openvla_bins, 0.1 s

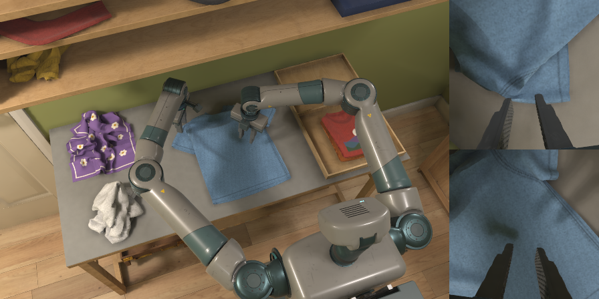R 86 -48 1535, -1 47 88, 87 44 -22, 34. L -172 -97 1581, -1 42 91, -28 87 -41, 34. Base. Camera 2191, -1 -49 -87

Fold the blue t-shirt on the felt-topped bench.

124 141 122 127 123 117 68 127 131 127 127 132 137 68 128 128 128
